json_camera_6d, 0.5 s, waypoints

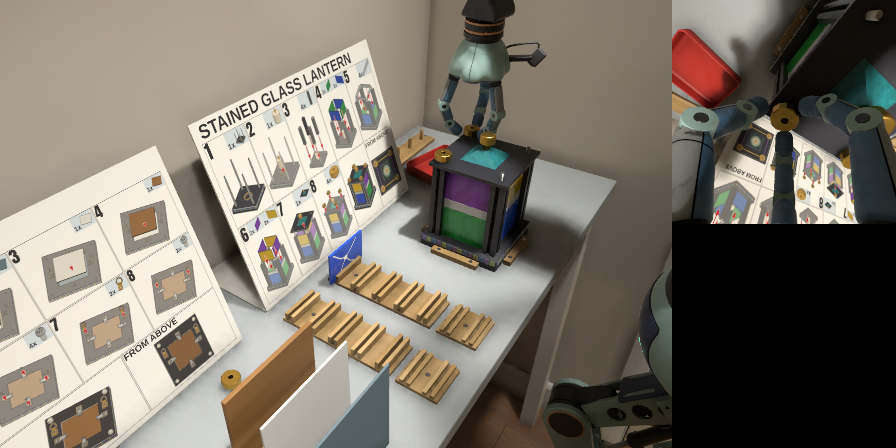R 231 -166 965, 3 81 58, -50 52 -69, 33, tips 0 -24 147, 21 12 146, -21 12 147. Base. Camera 1396, -3 -81 -58
{"arm": {"position": [0.231, -0.166, 0.965], "rotation": [0.866, 0.268, -0.422, -0.499, 0.521, -0.693], "gripper": 0.033, "thumb": [0.000, -0.024, 0.147], "index": [0.021, 0.012, 0.146], "middle": [-0.021, 0.012, 0.147]}, "base": [0.000, 0.000, 0.000]}

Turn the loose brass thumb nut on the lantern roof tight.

{"arm": {"position": [0.230, -0.165, 0.965], "rotation": [0.886, -0.292, 0.360, 0.463, 0.506, -0.728], "gripper": 0.023, "thumb": [0.000, -0.019, 0.147], "index": [0.017, 0.010, 0.146], "middle": [-0.016, 0.009, 0.147]}, "base": [0.000, 0.000, 0.000]}
